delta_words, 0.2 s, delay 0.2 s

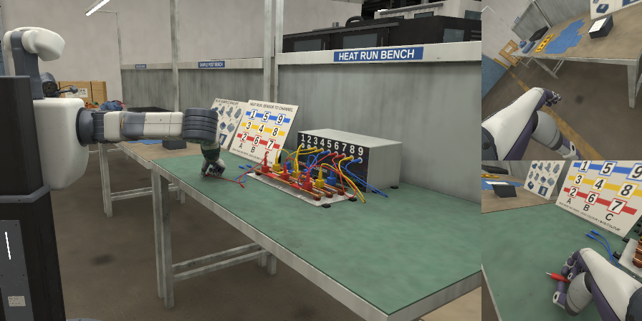R -145 433 1512, -39 89 24, 53 0 85, 6, tips 17 32 106, 18 62 108, 7 44 74, -10 40 66, -21 39 59. L -796 249 1705, 0 100 0, 3 0 -100, 96, tips 15 12 123, 21 -106 124, 4 -106 125, -13 -107 122, -28 -104 102. Base. Camera 1252, 0 23 97, 100 0 0

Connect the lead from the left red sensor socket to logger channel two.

R down 5 tipaway 0 close 1t500502500i500497500m500500499r500500500l500501499 L right 0
